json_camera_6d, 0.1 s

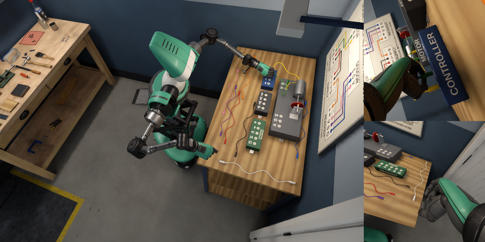R 144 153 1188, 23 17 96, 90 33 -28, 9, tips 17 30 106, 18 64 108, 6 43 74, -10 40 66, -22 39 59. L 674 -355 1591, 96 -3 29, -19 -82 54, 0, tips 16 -41 106, 19 -50 109, 7 -45 63, -10 -43 56, -22 -41 51. Base. Camera 1347, -11 -49 -86
{"right": {"position": [0.144, 0.153, 1.188], "rotation": [0.368, -0.926, 0.081, 0.901, 0.335, -0.276], "gripper": 0.009, "thumb": [0.017, 0.030, 0.106], "index": [0.018, 0.064, 0.108], "middle": [0.006, 0.043, 0.074], "ring": [-0.010, 0.040, 0.066], "little": [-0.022, 0.039, 0.059]}, "left": {"position": [0.674, -0.355, 1.591], "rotation": [-0.227, 0.566, 0.792, -0.187, -0.824, 0.535], "gripper": 0.000, "thumb": [0.016, -0.041, 0.106], "index": [0.019, -0.050, 0.109], "middle": [0.007, -0.045, 0.063], "ring": [-0.010, -0.043, 0.056], "little": [-0.022, -0.041, 0.051]}, "base": [0.000, 0.000, 0.000]}

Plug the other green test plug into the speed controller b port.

{"right": {"position": [0.142, 0.154, 1.188], "rotation": [0.367, -0.927, 0.079, 0.901, 0.333, -0.278], "gripper": 0.009, "thumb": [0.017, 0.029, 0.106], "index": [0.017, 0.064, 0.108], "middle": [0.006, 0.043, 0.074], "ring": [-0.010, 0.040, 0.066], "little": [-0.021, 0.039, 0.059]}, "left": {"position": [0.669, -0.357, 1.584], "rotation": [-0.224, 0.567, 0.793, -0.186, -0.823, 0.536], "gripper": 0.000, "thumb": [0.019, -0.052, 0.099], "index": [0.022, -0.040, 0.101], "middle": [0.007, -0.045, 0.063], "ring": [-0.011, -0.043, 0.056], "little": [-0.021, -0.041, 0.051]}, "base": [0.000, 0.000, 0.000]}
